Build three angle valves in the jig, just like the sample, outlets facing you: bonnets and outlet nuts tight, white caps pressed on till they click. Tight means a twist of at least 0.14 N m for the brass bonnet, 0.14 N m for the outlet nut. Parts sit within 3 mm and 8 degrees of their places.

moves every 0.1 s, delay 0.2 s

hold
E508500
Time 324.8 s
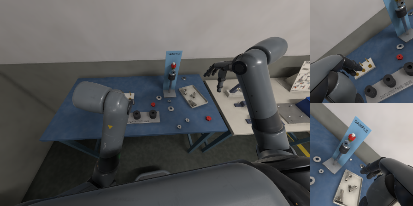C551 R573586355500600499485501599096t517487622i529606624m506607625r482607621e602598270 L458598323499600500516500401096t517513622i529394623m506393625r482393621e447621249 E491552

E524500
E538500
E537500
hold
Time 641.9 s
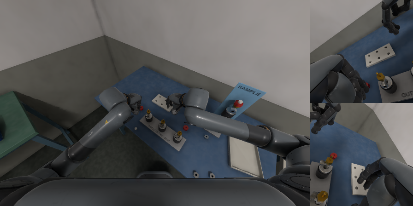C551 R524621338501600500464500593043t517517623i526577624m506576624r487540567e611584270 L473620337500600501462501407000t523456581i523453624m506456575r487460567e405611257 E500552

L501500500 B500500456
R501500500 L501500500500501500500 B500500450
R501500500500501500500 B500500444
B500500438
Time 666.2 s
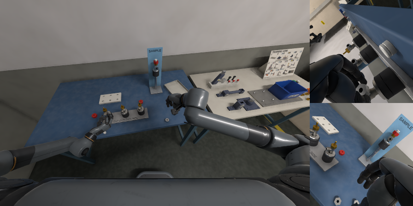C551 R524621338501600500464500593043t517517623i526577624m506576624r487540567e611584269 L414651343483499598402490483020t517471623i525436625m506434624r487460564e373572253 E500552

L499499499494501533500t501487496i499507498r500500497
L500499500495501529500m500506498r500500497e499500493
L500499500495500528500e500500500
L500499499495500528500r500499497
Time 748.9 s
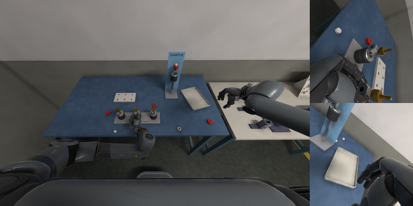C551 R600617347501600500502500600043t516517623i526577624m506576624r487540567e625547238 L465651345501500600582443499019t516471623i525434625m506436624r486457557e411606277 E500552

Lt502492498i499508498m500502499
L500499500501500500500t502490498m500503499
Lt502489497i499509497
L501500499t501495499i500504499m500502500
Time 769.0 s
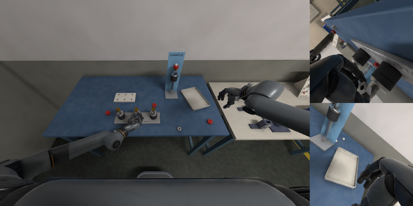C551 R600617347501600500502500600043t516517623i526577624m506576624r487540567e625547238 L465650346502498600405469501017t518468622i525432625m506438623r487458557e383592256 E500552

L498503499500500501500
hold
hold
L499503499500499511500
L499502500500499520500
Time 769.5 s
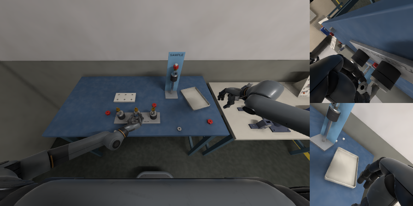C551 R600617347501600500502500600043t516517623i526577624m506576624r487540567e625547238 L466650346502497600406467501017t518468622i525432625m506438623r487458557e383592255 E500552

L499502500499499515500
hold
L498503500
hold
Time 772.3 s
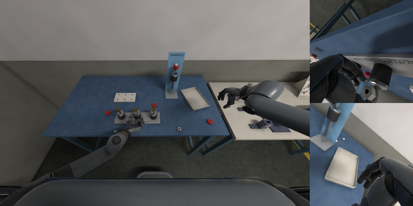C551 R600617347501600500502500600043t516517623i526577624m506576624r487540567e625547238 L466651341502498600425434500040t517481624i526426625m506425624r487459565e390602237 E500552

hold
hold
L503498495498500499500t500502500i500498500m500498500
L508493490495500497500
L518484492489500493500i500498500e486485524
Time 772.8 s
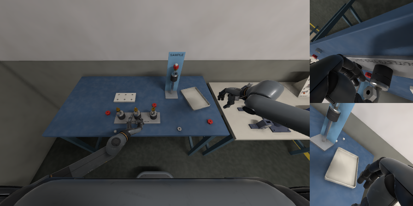C551 R600617347501600500502500600043t516517623i526577624m506576624r487540567e625547238 L466651339501498600425434500039t517481624i526426625m506425624r487460566e390602235 E500552

L528478496483498489500e486482542
L538480499476496485500
L546484500470494482500
L550488499467492481500
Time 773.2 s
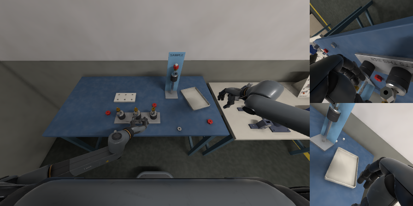C551 R600617347501600500502500600043t516517623i526577624m506576624r487540567e626547238 L475644336501518598416446510043t517483624i526424625m506423624r487460566e385597246 E500552

L552491498467490482500
L553494498467488483500
L552496499466486484500
L552499500467484486500
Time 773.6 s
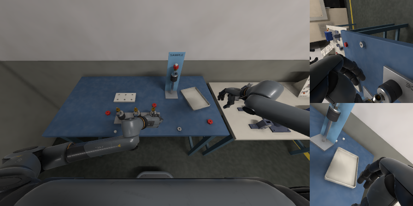C551 R600617347501600500502500600043t516517623i526577624m506576624r487540567e625547238 L497641335499561579404478516043t517483624i526423625m506423624r487460566e392597267 E500552

L552502501467482488500
L551507502468481491500
L548513501470481493500
L540521501475484496500
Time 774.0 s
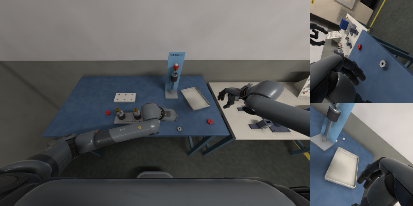C551 R600617347501600500502500600043t516517623i526577624m506576624r487540567e625547238 L520642334499592539400501495043t517483624i526423625m506423624r487460566e412605280 E500552

L530527501481487498500
L517526501488492499500
L507521500495496499500
L501513500
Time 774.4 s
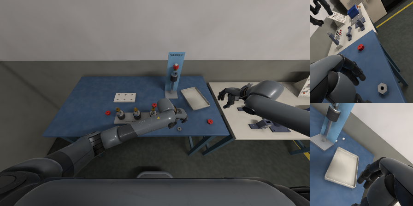C551 R600617347501600500502500600043t516517623i526577624m506576624r487540567e625547238 L536652333498600504404499472043t517483624i526423625m506423624r487460566e433609284 E500552

hold
hold
hold
L502507496
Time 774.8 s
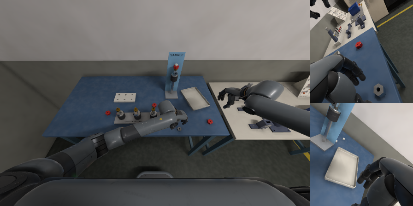C551 R600617347501600500502500600043t516517623i526577624m506576624r487540567e625547238 L537657333499600502405499470043t517483624i526423625m506423624r487460566e437610284 E500552

L505514492500501499500
L506519491
L505522491
L503520494
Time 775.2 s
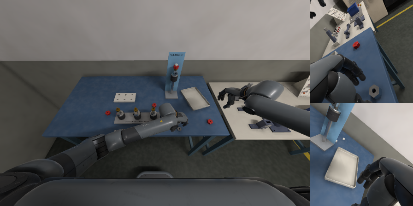C551 R600617347501600500502500600043t516517623i526577624m506576624r487540567e625547238 L539661331500600502404500471043t517483624i526423625m506423624r487460566e437611282 E500552

L501515497
L500508499
L500503500
hold
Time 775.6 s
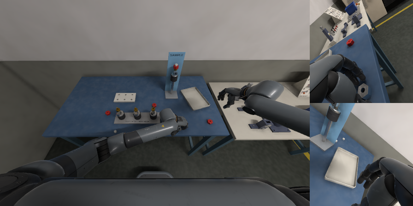C551 R600617347501600500502500600043t516517623i526577624m506576624r487540567e625547238 L540669329500600502404500471043t517483624i526423625m506423624r487460566e439612280 E500552

hold
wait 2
Lt500493500i499506500m500505500
L499501500t500488500i499511500m500511500
Lt500487500i499512500m500511501
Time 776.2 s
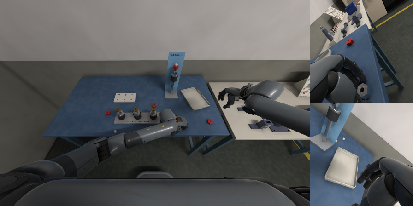C551 R600617347501600500502500600043t516517623i526577624m506576624r487540567e625547238 L540669329500600502404500471043t517483624i526424625m506423624r487460566e439612280 E500552

Lt500488500i499512500m500512500
Lt500499499i500501499m500500499
Lt501494497i500503498m500500498r500500499
Lt502487495i500505497m500502497r500500497
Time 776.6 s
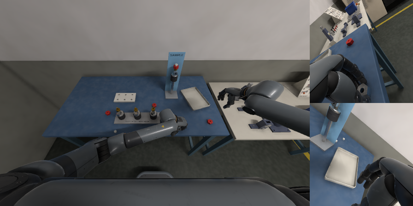C551 R600617347501600500502500600043t516517623i526577624m506576624r487540567e625547238 L540669329500600502404500471022t517473625i525434626m506435625r487460566e439612280 E500552

Lt502485495i499507498m500505498
Li499508498r500500497
Lt501491498m500504499r500500497
Lt501493499i499507499m500503500
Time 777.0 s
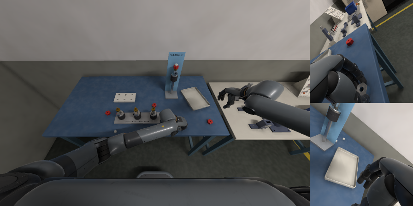C551 R600617347501600500502500600043t516517623i526577624m506576624r487540567e625547238 L540669329500600502404500471020t517470622i525433624m506434623r487460564e439612280 E500552

Lr500500497
Lm500502500r500500497
Lm500502499
Lr500499498
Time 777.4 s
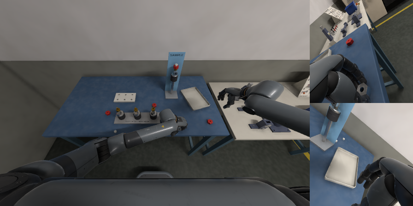C551 R600617347501600500502500600043t516517623i526577624m506576624r487540567e625547238 L540669329500600502404500471021t517471623i525434625m506434624r487460560e439612280 E500552

L500499499
hold
Lr500499499
hold
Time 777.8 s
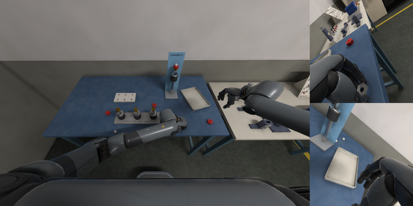C551 R600617347501600500502500600043t516517623i526577624m506576624r487540567e625547238 L540669329500600502404500471021t517471623i525434625m506434624r487459558e439612279 E500552

hold
L500491500
L501481499501502500500
L507471498505508500500
L514465496510516502500
L519460494515525504500
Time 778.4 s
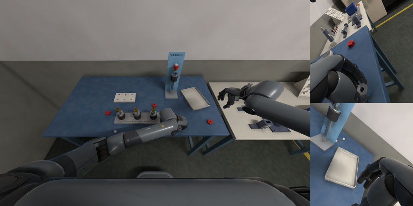C551 R600617347501600500502500600043t516517623i526577624m506576624r487540567e625547238 L540665328500600502404501472021t517471623i525434625m506434624r487458557e438612280 E500552

L520459493520531506500
L512459494524533510500t502491497r500499499
L503460495525533513500t502492498
L497461496526532517500t502490497i499507498
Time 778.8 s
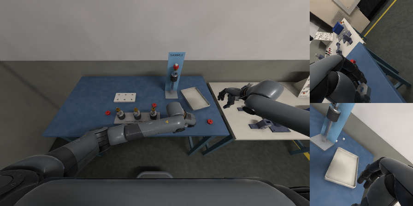C551 R600617347501600500502500600043t516517623i526577624m506576624r487540567e625547238 L547648327499597525400497507021t517471623i525434625m506434624r487458557e440605290 E500552

L494463497527531520500t502489497m500503499
L490466498526528523500t502487497i499509498m500504499
L485471499526525527500
L476481500526523530500t502486497i499510497m500505499
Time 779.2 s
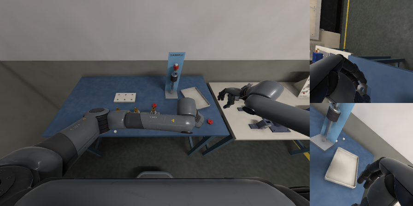C551 R600617347501600500502500600043t516517623i526577624m506576624r487540567e625547238 L547630326499578562419463545020t517471623i525434625m506434624r486457556e442589304 E500552

L467492501525520531500
L457508503522516530500
L450522505518511528500
L447533506513507523500
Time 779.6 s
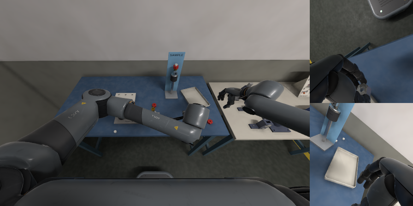C551 R600617347501600500502500600043t516517623i526577624m506576624r487540567e625547238 L537621327499547588462418543020t517470623i525434625m506435624r486457556e445573312 E500552

L448539506509505518500
L449541505506504516500
L451540505505503515500t503489497i499509498m500503499
L457536508505502513500t502490497i499508498m500502499
